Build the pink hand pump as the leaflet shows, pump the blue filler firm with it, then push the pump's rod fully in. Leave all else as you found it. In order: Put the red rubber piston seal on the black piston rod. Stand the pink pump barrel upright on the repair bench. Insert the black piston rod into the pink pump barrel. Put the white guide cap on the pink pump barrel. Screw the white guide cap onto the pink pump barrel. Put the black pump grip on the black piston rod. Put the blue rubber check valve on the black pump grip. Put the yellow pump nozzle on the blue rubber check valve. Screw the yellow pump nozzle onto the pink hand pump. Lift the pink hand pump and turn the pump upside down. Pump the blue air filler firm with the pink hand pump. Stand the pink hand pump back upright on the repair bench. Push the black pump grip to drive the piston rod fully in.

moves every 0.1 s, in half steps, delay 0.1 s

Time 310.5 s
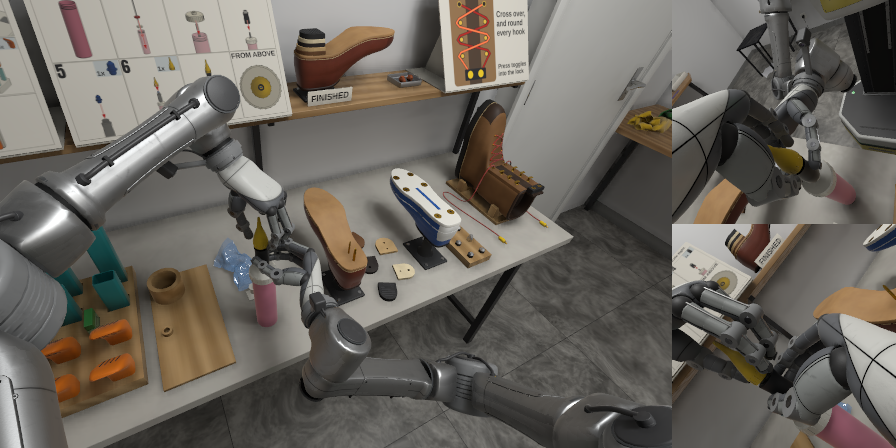C542 R473623361408504539539500592020t515530634i525567635m507567635r489567631e580671323 L472612362499600499403499524034t514475634i526424635m506424635r489455566e426568291

Rt504529490 L500496496503396499500r500501504e436456419
Rt504529490 L502496496503396499500r500501503
Rt504529490 L502496496503396499500e476424429
Rt504529490 L504498497504402497500
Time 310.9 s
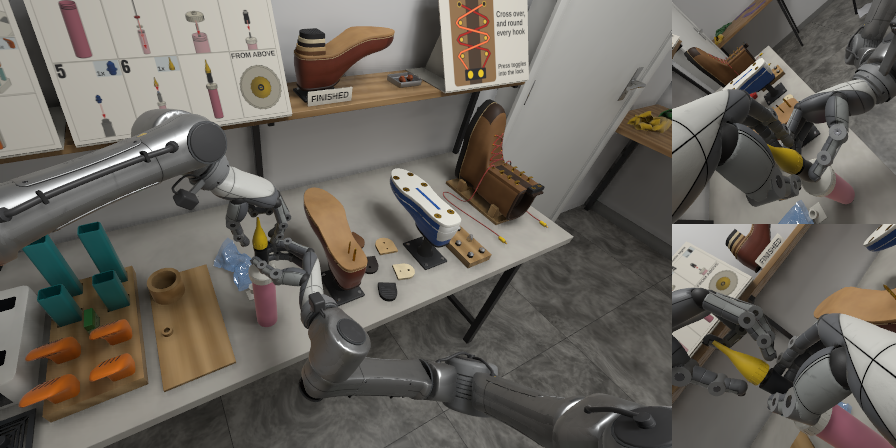C542 R473623361408504539539500592020t515530634i525567635m507567635r489567631e580671323 L472612362498600498412498452035t514475634i526424635m507424635r489457571e413558276

Rt504529490 L504498497505408498500
Rt504529490m498489495 L504498497503412499500
Rt504529490 L504498495503414499500
Rt504529490 L504500495502414501500
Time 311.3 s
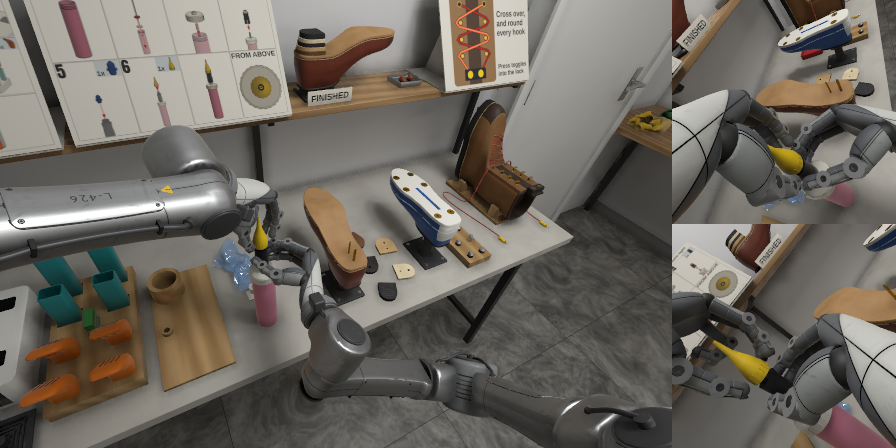C542 R473623361408504539539500592020t515530634i525567635m506567635r489567631e579671323 L472612362500600499460499408035t514475634i526424635m507424635r489457571e416541266

Rt504529490m500489495 L504500497502408501500
Rt504529489 L502498501502400501500e554470536
Rt504529490 L502498501501398503500
Rt504529490 L503498499501396503500
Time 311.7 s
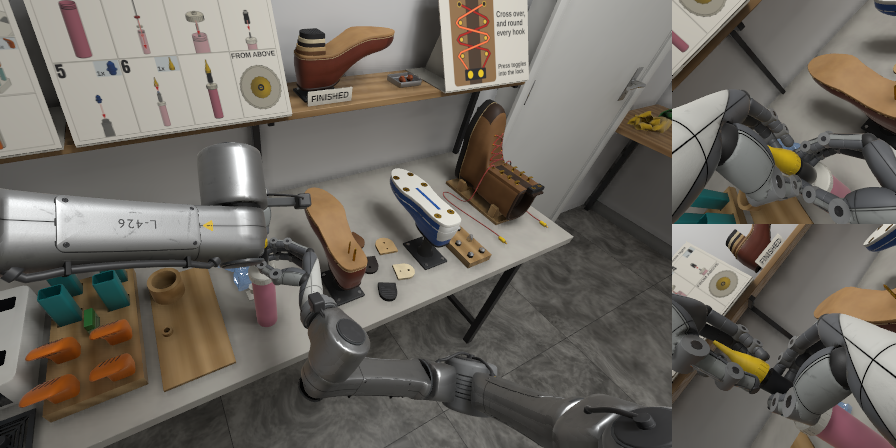C542 R473623361408504539539500592020t515530634i525567635m506567635r489567631e579671323 L472612362501600499527499404035t514475634i526424635m507424635r489457571e424533269

Rt504529490 L503498499501396503500e595474557
Rt504529490 L502498501500398504500
Rt504529490 L503496499500412504500
Rt504529490 L503498499498432504500i500501500m500501500
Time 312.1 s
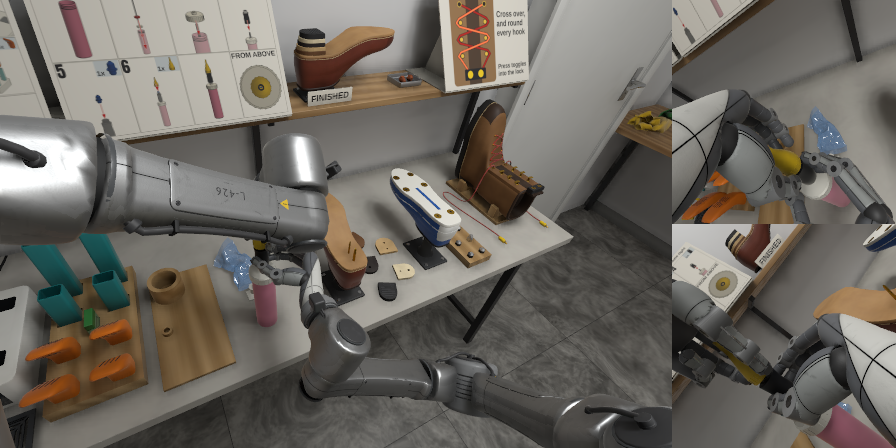C542 R473623361408504539539500592020t515530634i525567635m507567635r489567631e579671323 L472612362501600500584499445035t514475634i526424635m507424635r489457571e441527279

Rt504529490 L499498497498458504500t501497500i500504500m500505500
Rt504529490 L499498497499480502500
Rt504529490 Li500504500m500505500
Rt504529490 Lt500497501i500504500m500505500
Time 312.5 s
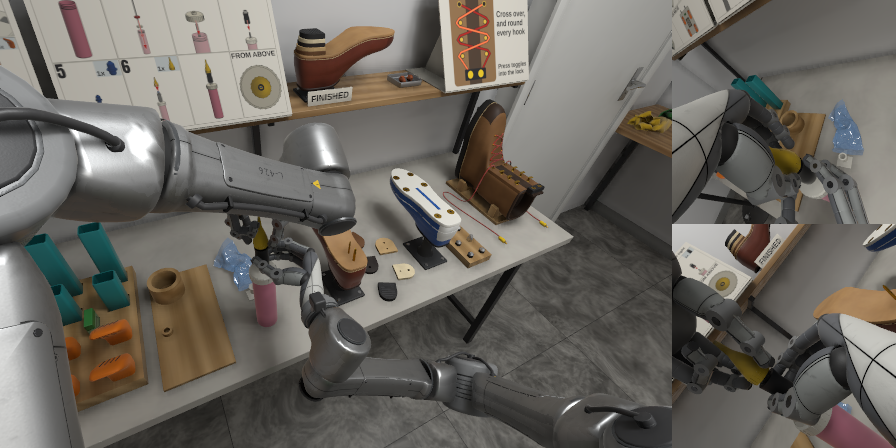C542 R473623361408504539539500592020t515530634i525567635m507567635r489567631e579671323 L472612362500600500595500469028t515472634i526428635m507428635r489457571e450528285

Rt504529490 Li500504500m500505500
Rt505529490 Lt500497500i500505500m500500501
Lt501495500i500505500m500499500
Lt500499500i500505500
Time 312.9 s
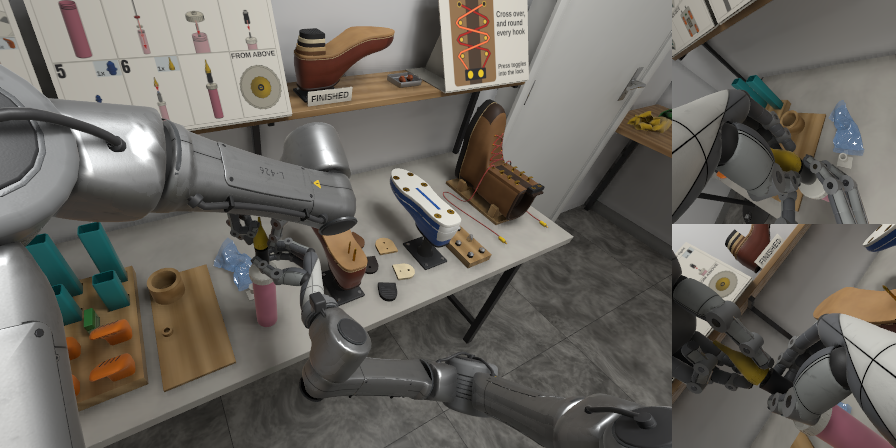C542 R473623361408504539539500592020t515530634i525567635m507567635r489567631e580671323 L472612362500600500595500469023t515470634i526432635m507430636r489457571e450528285

Lt500494499i500502499m500505498
Lt501484495i499507497m500510497r500500497
Lt502479493i498509496m499511496
Lt502480493r500500497
Lt502480494i498510497m499510496r500500497
L502498496500502500500t501481494r500500497
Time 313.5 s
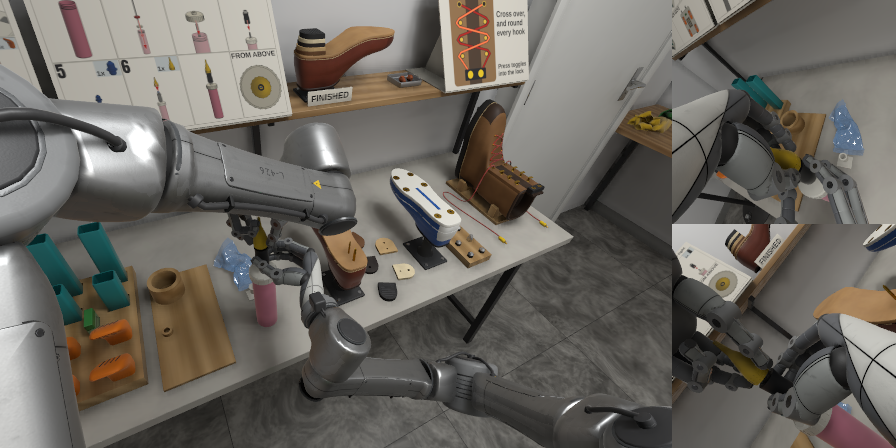C542 R473623361408504539539500592020t515530634i525567635m507567635r489567631e579671323 L472612362500600500595500469019t516468634i526433635m506432635r489457568e450528285

L502498496500520500500t501481494r500500497e488498492
L499498497500542500500t501481494r500500497
L497498496500570500500t501479494i498511497m500511496r500499497
L497498496501592498500t502477492i498512496m500512495r500499497e414512453
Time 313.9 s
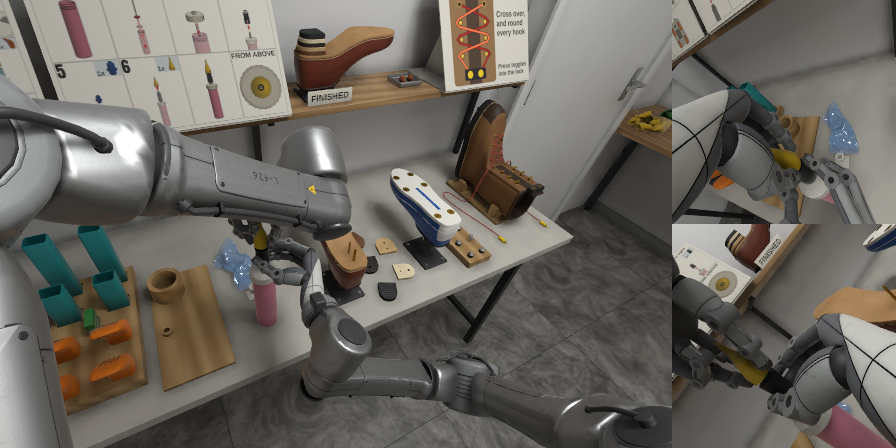C542 R474623361408504539539500592020t515530634i525567635m507567635r489567631e579671323 L472612362499600500587500450019t516468634i526434635m506432635r489457564e444527281

L498498495501602498500t502474491i498513496m500513495
L498498495501604498500t502472490i498514495r500499498
L500500496501604498500t502472490m500514494e415538451
L499498497501604498500t502472490r500499499
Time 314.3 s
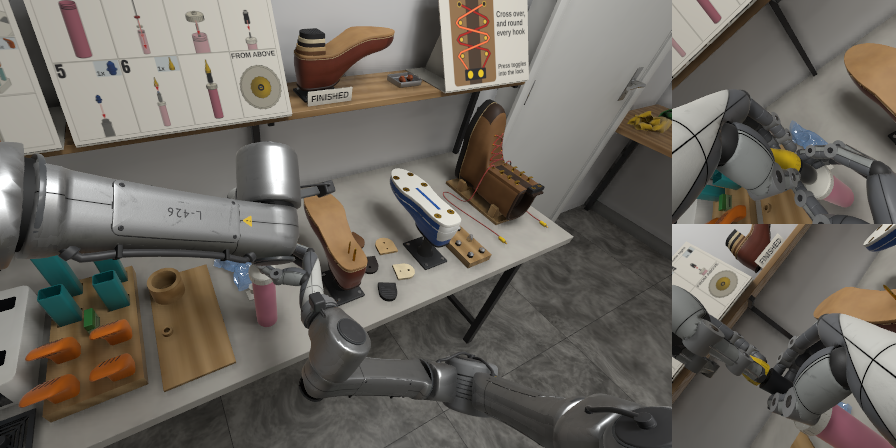C542 R473623361408504539539500592020t515530634i525567635m507567635r489567631e580671323 L472612362499600499541500409018t516468634i526434635m506432635r489455562e430530273

L499498497501598498500t502473490i497513495r500498499
L499498497500588496500t502472490
L500498500500584496500t502472490e463548498
L502498501501586498500t502473490e449596516
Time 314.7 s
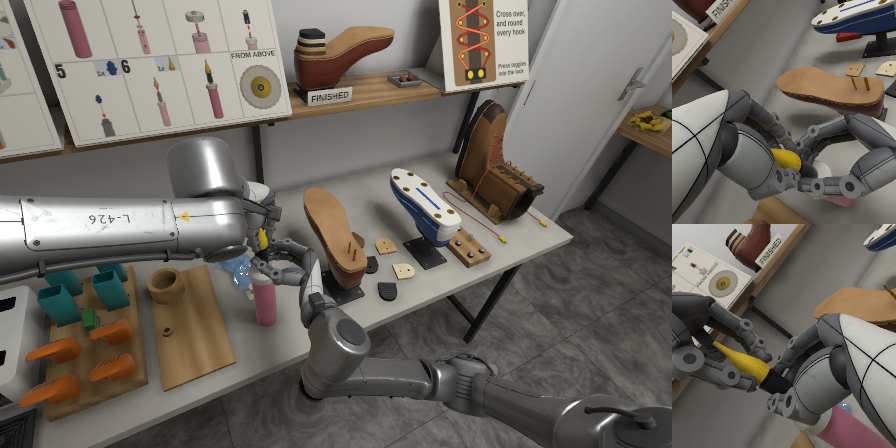C542 R473623361408504539539500592020t515530634i525566635m507566635r489567631e579671323 L472612361499600499473499404018t516468634i526434635m507432635r489453560e419536266

L500498500501588498500t502472490e448630531
L496500498499594497500t502472489m499513494
L498498499499600497500t502472490
L503498499498606499500t502472490
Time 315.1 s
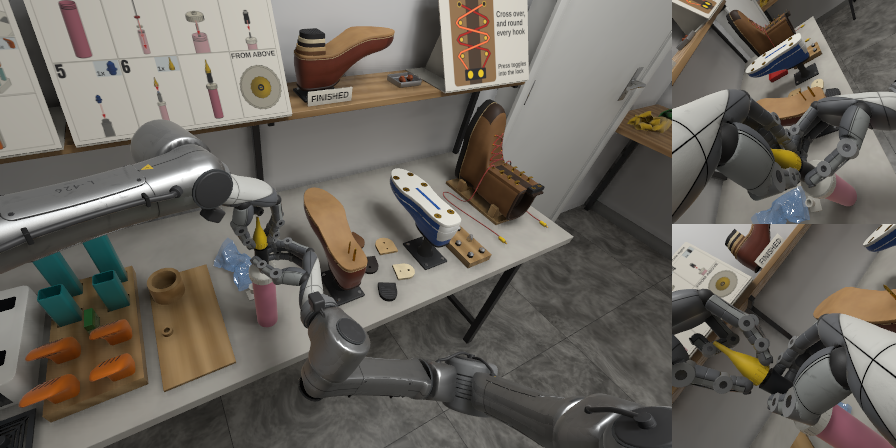C542 R473623361408504539539500592020t515530634i525567635m507567635r489567631e579671323 L472612362499600500421499438018t516468634i526434635m507432635r489453560e410557271

L504498500498606499500t502473490
L502498501498606499500t502473490e574544587
L502498501498600499500t502473490
L503498499497586501500t501473490i497514495e586506571
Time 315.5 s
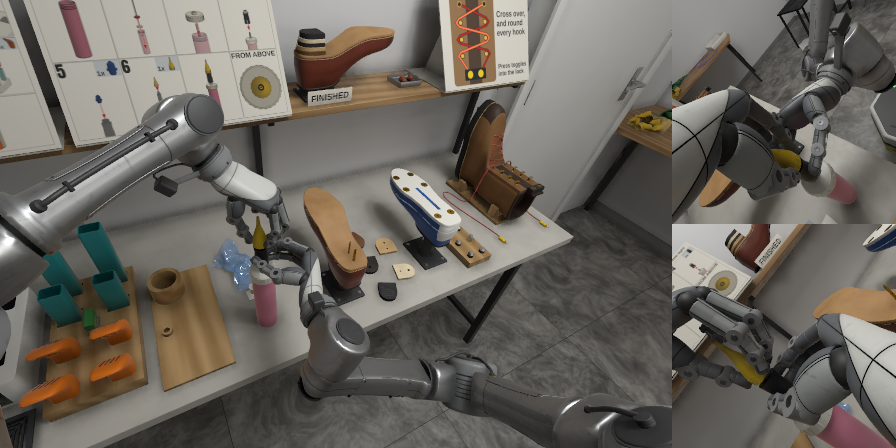C542 R473623362408504539539500592020t515530634i525567635m507567635r489567631e579671323 L471612362500600501402500518018t516467634i526434635m506432635r489453560e423571289

L504498497497566501500t501473490
L503498499499538502500t501473490
Lt501473490
L501498498499502502500t501473490
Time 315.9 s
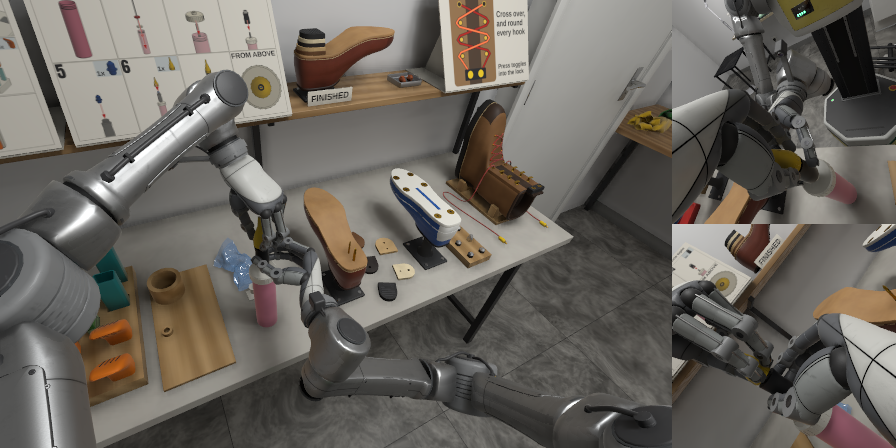C542 R473623362408504539539500592020t515530634i525567635m507567635r489567631e579671323 L472612362501600500415500553018t516467634i525434635m506432635r489453560e431571296

Lt501473490
L501498498500500500500t501473490
Lt501473490
Lt501473490
Lt501473490
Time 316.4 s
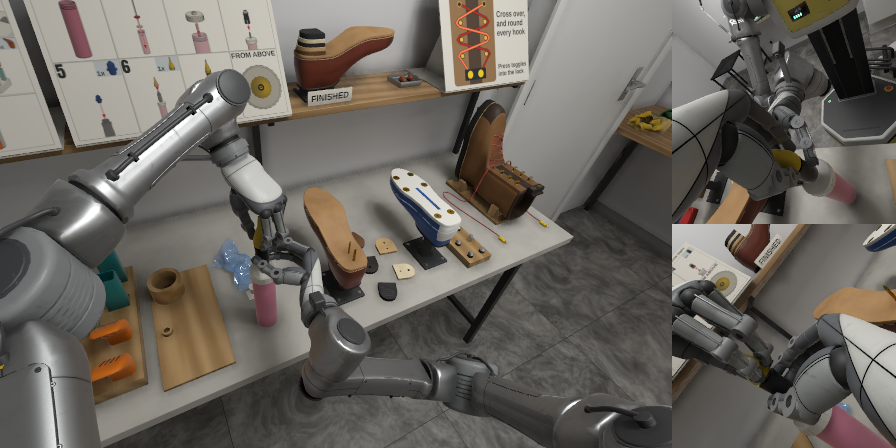C542 R473623361408504539539500592020t515530634i525567635m507567635r489567631e579671323 L472612362500600500416500554019t516468634i525433635m506432636r489453560e432571296

Lt500477492i498512496m500512495
Lt500490497i499505498m500505498
Lt500501500i500499500m500499500
hold
Lt500501500
Li499500500m500500499
Lt500502500i500498500m500498500
Lt499504500i500495500m500496500r500501502
Li500495500r500503506
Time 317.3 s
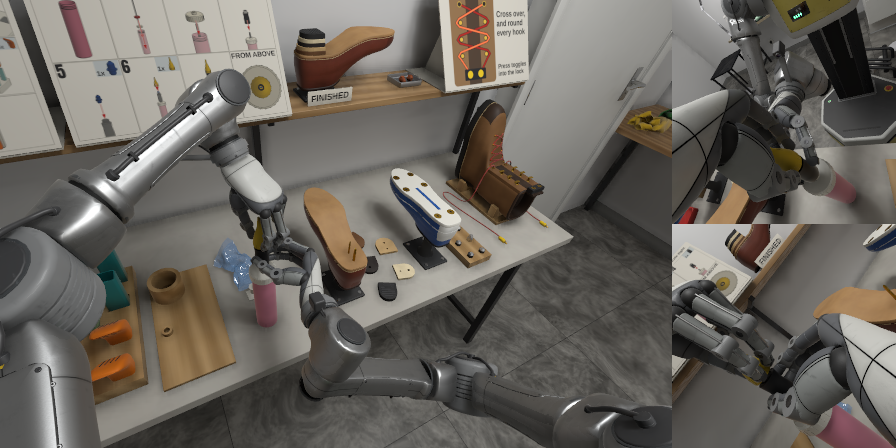C542 R473623361408504539539500592020t515530634i525567635m507567635r489567631e579671323 L472612362500600500416500554025t515470634i525430636m506429635r489453560e432570296

Lt500502500r500503507
Li500499500r500502507
L502498496499484502500t500502500i500498500m501498500r500501505
L502498496499462502500r500500504
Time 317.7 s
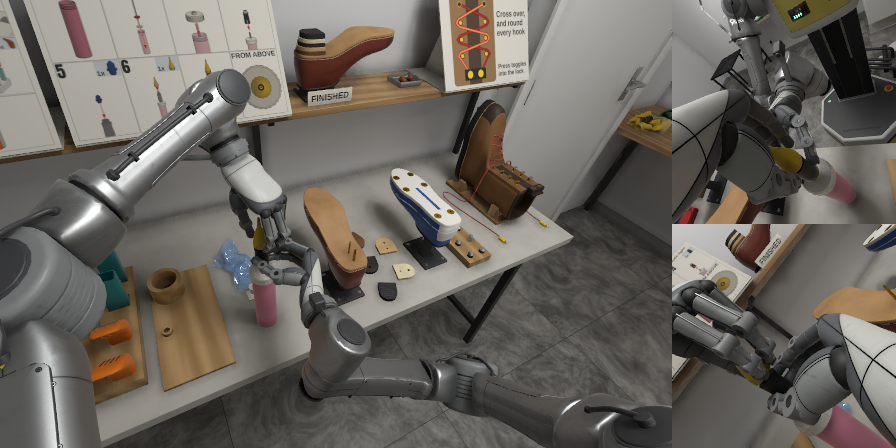C542 R473623361408504539539500592020t515530634i525567635m507567635r489567631e580671323 L472612362500600500416500554031t515473634i525426636m506426636r489456568e432571296

L500498496500434500500
L499498497501412498500e428486438
L500498496503400499500
L500496496503396499500e433460420
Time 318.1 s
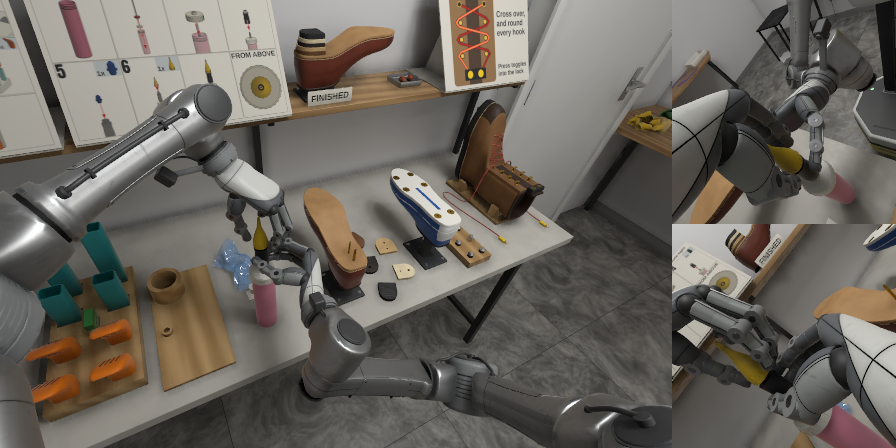C542 R473623361408504539539500592020t515530634i525567635m507567635r489567631e580671323 L472612362499600499400499506034t514475634i525424636m507424636r489456571e422569288

L502498496503396499500
L502498496503396499500e470432431
Ri497486495m499488495r500495498 L504498495504402497500
L504496495504406497500e513408458
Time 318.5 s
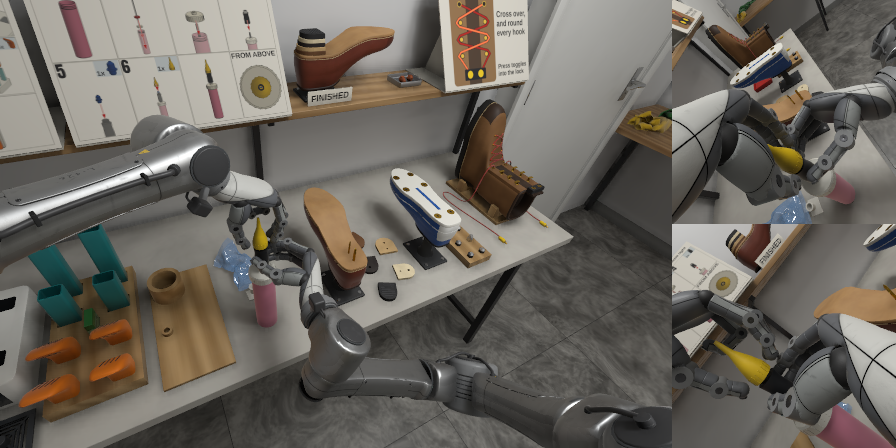C542 R473623361408504539539500592020t515530634i525567635m507567635r489567631e580671323 L471613362498600499423498437035t514475634i525424636m507424636r489456571e411558273

L504496497503410499500
L504496497502410501500
L505500498502408501500
L504500500502404501500
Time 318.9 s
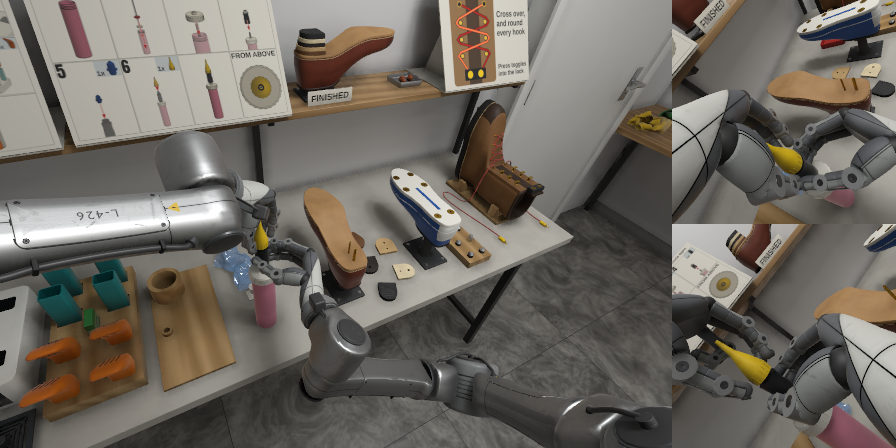C542 R473623361408503539539500592020t515530634i524567635m506567635r489566631e580671323 L472612361500600498477498403035t514475634i525424636m507424636r489456571e415541266

L503498499504400502500e553474538
L503498499503398504500
L504496500501396503500e584468557
L502498501501396503500
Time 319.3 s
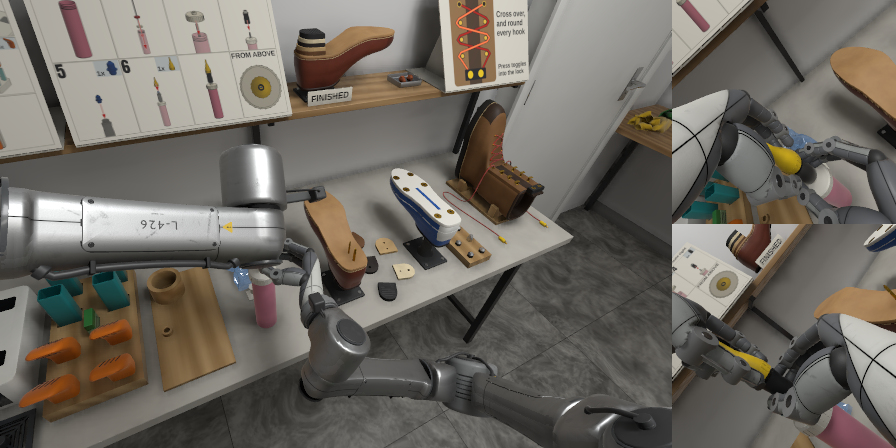C542 R473623361408504539539500592020t515530634i524567635m506567635r489566631e579671323 L472612362501600500547499411035t514475634i525424636m507424636r489456571e425536272

L502498501500400504500
L501498498498416504500e582490551
L501498498498436504500t500498500i500503500m500503500
L501498498499462502500t501495501i500506500m500506500
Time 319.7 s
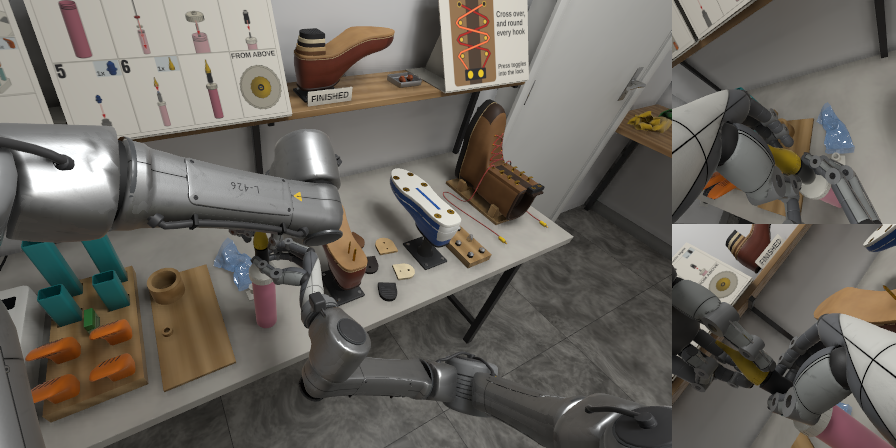C542 R473623361408503539539500592020t515530634i524567635m506566635r489566631e579671323 L472612362501600500591499458034t514475634i525424636m507424636r489456571e441532283

L501498498499484502500t501495500
Lt501495500i500506500m500506500
Lt501495500i500506500m500506500
Lt500501500i500506500m500501500
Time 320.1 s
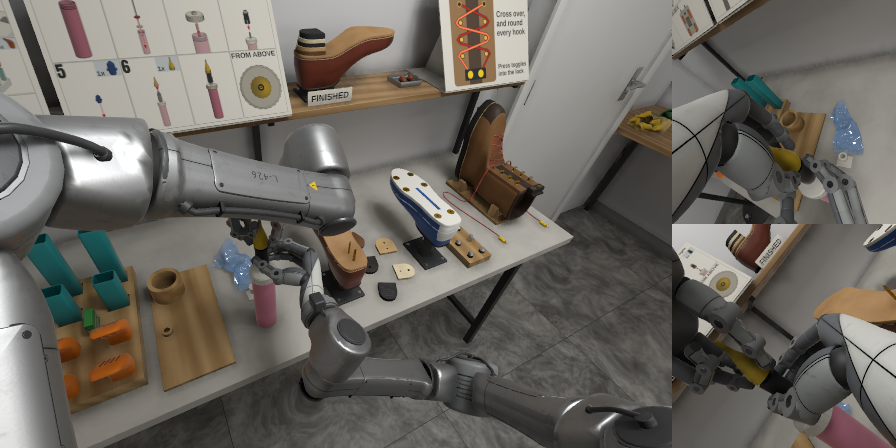C542 R473623361408503539539500592020t515530634i524567635m506567635r489566631e580671323 L472612362500600500595500469022t515470635i525431636m507431636r489456571e446531286

Lt500498499i500502499m500503498
L502498496500504500500t501486496i499506498m499507497r500500498
L502498496500524500500t502477493i499509496m499511495r500500497
L499498497500548500500t502479494r500500497
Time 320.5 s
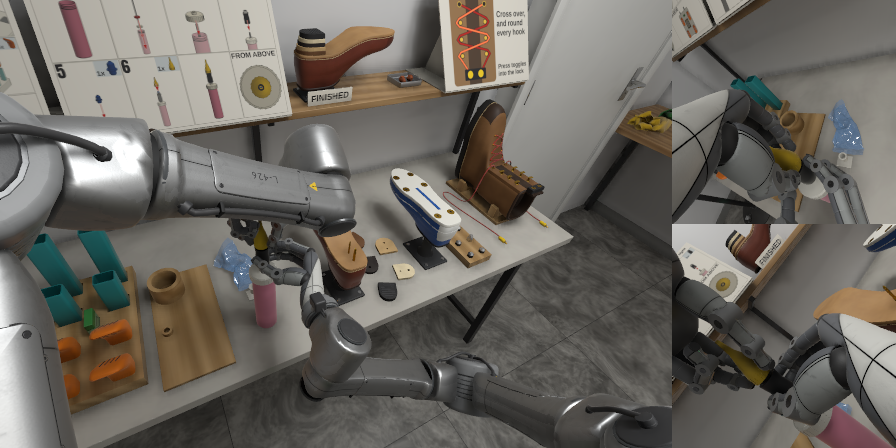C542 R474623361408503539539500592020t515530634i524567635m506566635r489566631e580671323 L472612362500600500594500466020t515469634i525433636m507432636r489456570e446531286

L499498497501576498500t502480494i498511497m500511496r500500497e435508461
L499498497501594498500t502477492i498511496m500512495r500500497
L498498495501602498500t502474491i498513496m499513495r500500497
L500498496501606498500t503472490i498514495m499514494r500500497e411532445
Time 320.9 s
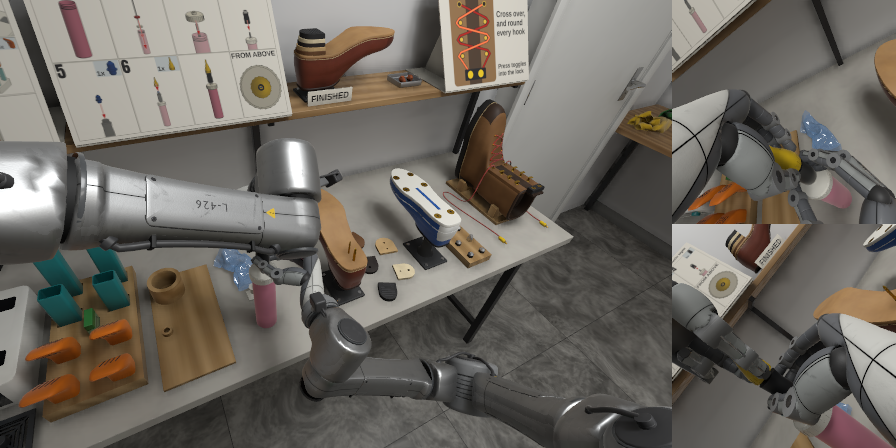C542 R474623361408504539539500592020t515530634i524567635m506567635r489566631e580671323 L472612362499600499562500421019t516468634i526433635m507432635r489456566e434533279

L499498497501606498500t503473490r500499497
Rt504529490i499486495r500497499 L499498497501604498500t502473490r500499497
Rt504529490 L499498497502598496500t502473490r500499497e453528467
Rt504529490 L499496497502592496500t502473490r500499498
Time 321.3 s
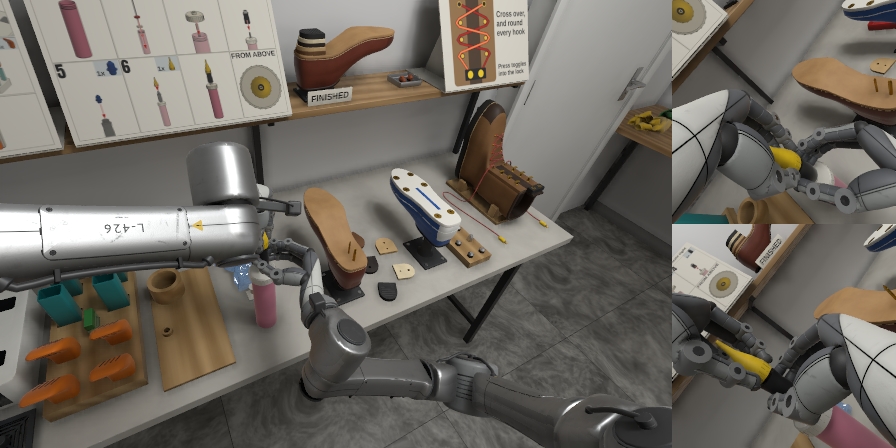C542 R473623361408504539539500592020t515530634i524567635m506566635r489566631e580671323 L472613362498600499492499400018t516467634i526434635m507432635r489455562e419539269

Rt504529490 L500496500502590496500t502473490e467552500
Rt504529490 L502496501501588498500t502473490r499498499e459600521
Rt504529490 L500498500501590498500t502473490
Rt504529490 L498498499499598497500t502473490
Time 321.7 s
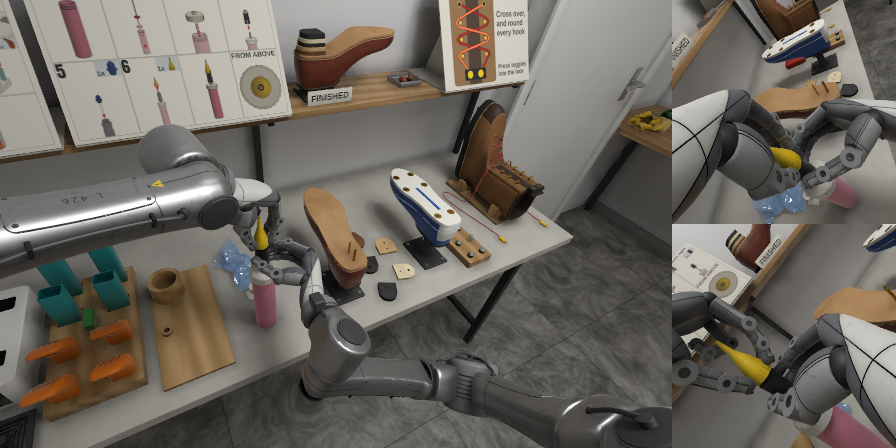C542 R473623361408504539539500592020t515530634i524567635m506566635r489566631e580671323 L472613362499600500434499425018t516467634i526434635m507432636r489454560e412549268

Rt504529490 L501496498498604499500t502473490
Rt504529490 L504496500498606499500t502473490
Rt504529490 L504498500498604499500t502473490e563550587
Rt504529490 L503498499498604499500t502473490
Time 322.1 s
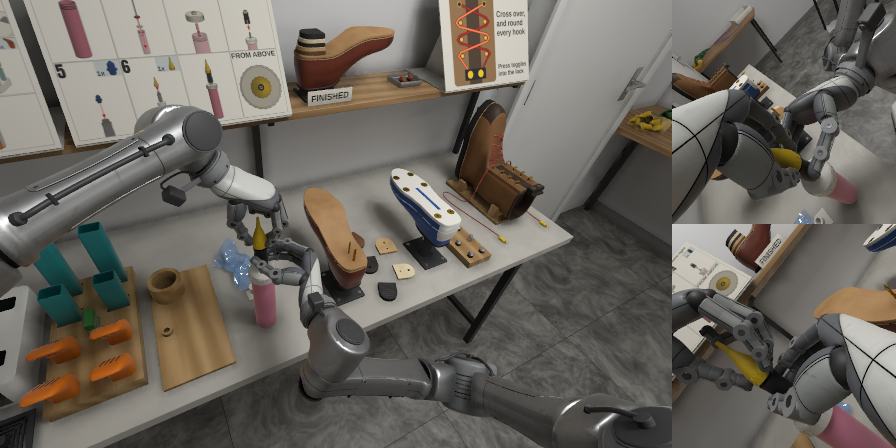C542 R473623361408504539539500592020t515530634i524567635m506566635r489566631e579671323 L472613362499600501401499488018t516467634i526433635m507432636r488453560e414566279

Rt504529490 L503496499498598499500t502473490e589510579
Rt504529490 L503498499497582501500t502473490
Rt504529490 L503496499497554501500t502473490
Rt504529490 L502496496497526501500t502473490
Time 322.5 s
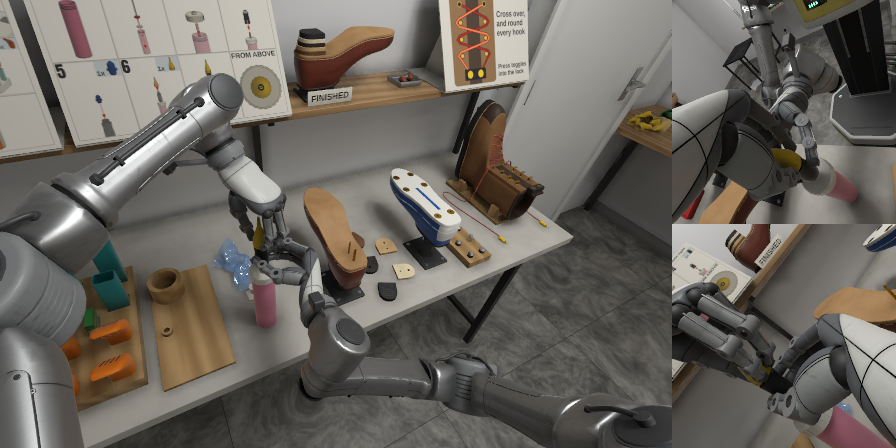C542 R473623361408504539539500592020t515530634i524567635m506566635r489566631e579671323 L472613362500600501413500549018t516467634i526433635m507432636r488453560e428570293

Rt504529490 L499498497499508502500t502473490
Rt504529490i499487496 Lt501476492i498512496m499513495
Rt504529490 Lt501482494i498510497m500510496
Rt503529490 Lt500491498i499505499m500505498
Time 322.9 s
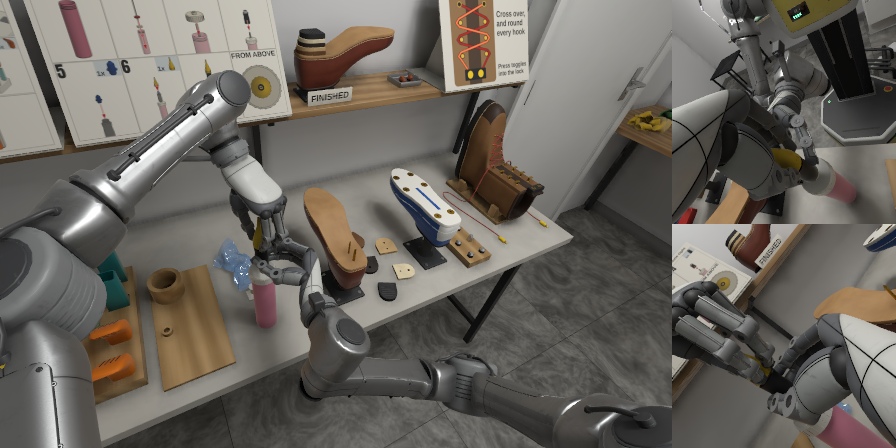C542 R473623361408504539539500592020t515530634i524567635m506567635r489566631e579671323 L472613362500600500416500554018t516467634i526433635m506432636r488453560e432571296

Rt503529490m500488494 Lt500499500i499500500m501500500
Rt503529490 Lt500501500i500499500
Rt503529490 Lm500499500
Rt503529489
Rt503529489 Lt500501499i500500499m499499499
Rt503529490 Lt499504499i500495499m499496499
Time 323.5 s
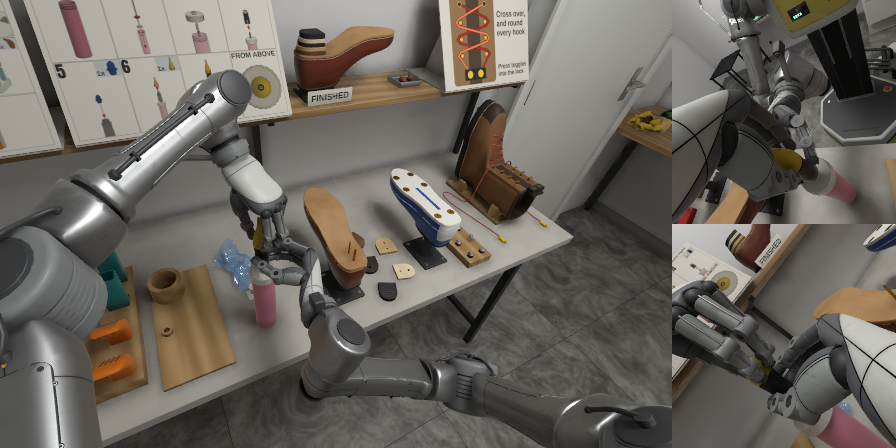C542 R473623361408504539539500592020t515530634i525567635m506566635r489566631e579671323 L472613362500600500416500554023t515469634i526431636m507430636r488453560e432570296

Rt503529490 L502498496t499504500i499494499m500495499r500502505
Rt503529490 Lt500502501i499495500m500497500r500501505
Rt503529490 Li500499501r500501506
Rt503529490 L501498498500488500500t500502500i500498500m500498500r501501506
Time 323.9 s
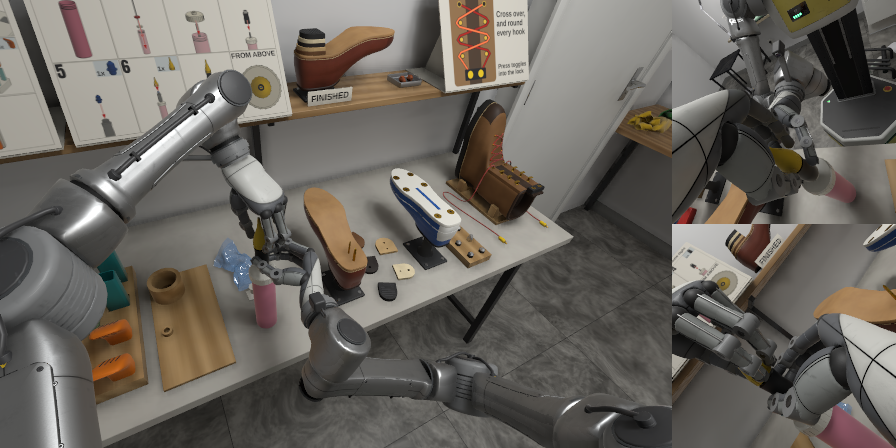C542 R473623361408504539539500592020t515530634i525567635m506566635r489566631e580671323 L472613362500600500416500554031t515473634i526426635m507426635r488455564e432570296

Rt503529490 L501498498500470500500i500499500
Rt503529490 L499498497500444500500r501502504e453490463
Rt503529490 L500498496502418501500r500501502
Rt503529490 L500498496503402499500
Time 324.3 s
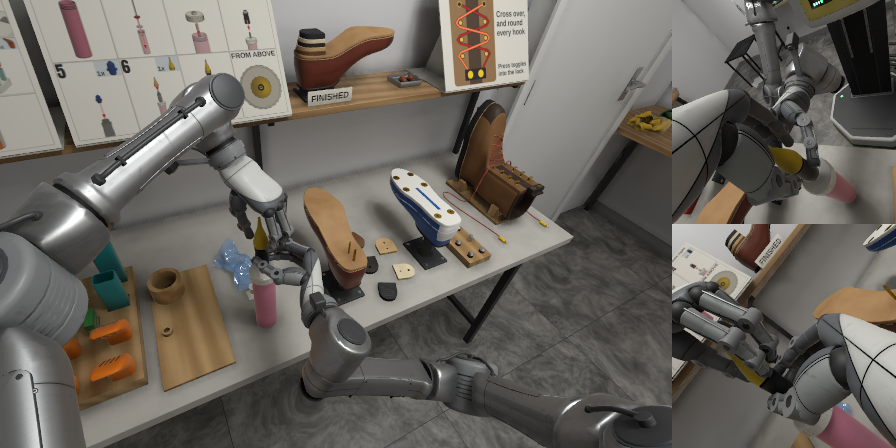C542 R473623361408503539539500592020t515530634i525567635m506566635r489566631e580671323 L472613362499600499407499536034t514475634i526424635m507424635r489456570e427569292

Rt503529490 L500498496503398499500e431468421
Rt503529490 L502498496501396498500
Rt503529490 L504496497504396497500e467432429
Rt503529490 L504496497504400497500
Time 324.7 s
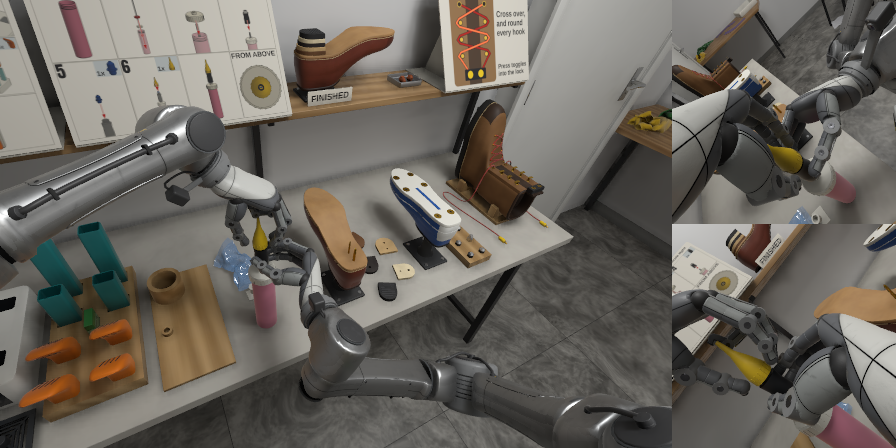C542 R473623361408504539539500592020t515530634i525567635m506566635r489566631e580671323 L471613362498600499406498465035t514475634i526424635m507424635r489456571e413562277

Rt503529490 L504496495503404499500
Rt503529490 L504498495503408499500
Rt503529490 L504498497504410500500
Rt503529490 L504498497503412499500
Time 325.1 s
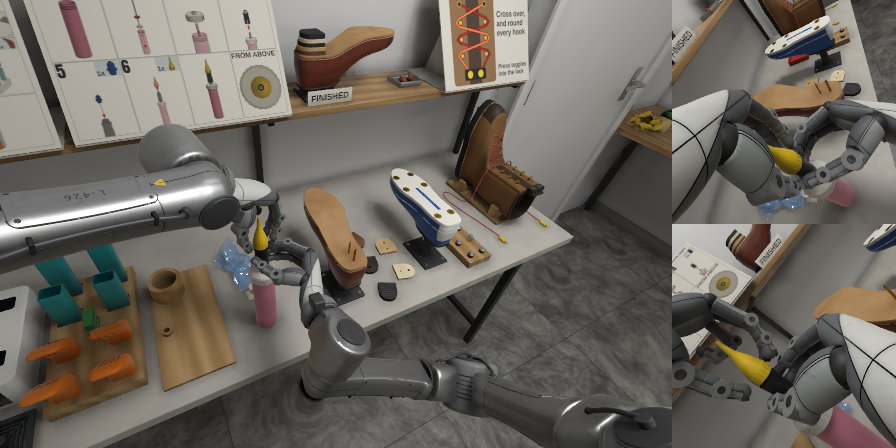C542 R473623361408504539539500592020t515530634i525567635m506566635r489566631e580671323 L472613362499600498451498413035t514475634i526424635m507424635r489456571e414545267

Rt503529490 L505498498502406501500e536470521
Rt503529490 L504500500502400501500
Rt503529490 L504498502503396504500e566468548
Rt503529490 L504498502501396503500
